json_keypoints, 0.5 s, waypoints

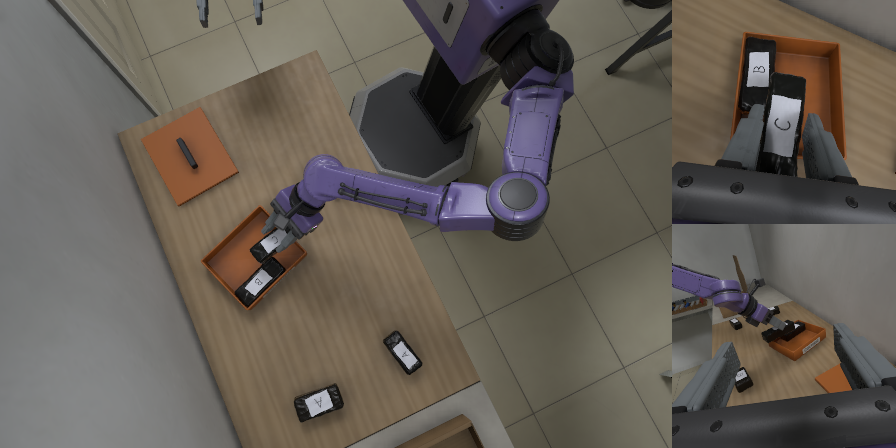R 498 -144 292, 45 89 -9, 89 -45 2, 94. L 639 239 115, 66 10 -75, 14 -99 0, 40. Base. Camera 614 440 1118, -10 -16 -98, -86 51 0
{"right": {"points": [443.8, -250.2, 303.1, 447.0, -117.9, 291.0, 548.7, -169.3, 293.1]}, "left": {"points": [560.6, 227.7, 204.3, 643.9, 209.3, 114.7, 635.1, 269.1, 114.6]}, "base": [0.0, 0.0, 0.000]}

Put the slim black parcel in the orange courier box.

{"right": {"points": [443.7, -250.4, 303.0, 446.8, -118.1, 291.1, 548.5, -169.4, 293.2]}, "left": {"points": [624.5, 166.3, 194.6, 708.7, 158.8, 105.1, 695.6, 211.6, 105.0]}}
